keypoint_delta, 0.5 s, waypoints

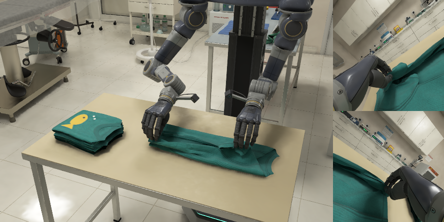R -45 687 1097, -22 85 -49, -34 -53 -77, 0, tips 16 43 122, 21 58 125, 4 57 125, -13 52 122, -28 55 109. L 234 666 1014, -22 85 -48, 34 53 78, 0, tips 16 -45 122, 21 -59 125, 5 -54 124, -12 -53 122, -28 -55 109. Base. Camera 729, -1 47 88, 100 1 0

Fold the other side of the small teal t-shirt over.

R499504499500498498500498498t501516493i499489496m501495497r500501500l500501500 L501507504500498498500498498t501486494i499511496m500504498r500501500l500501500 B500500500
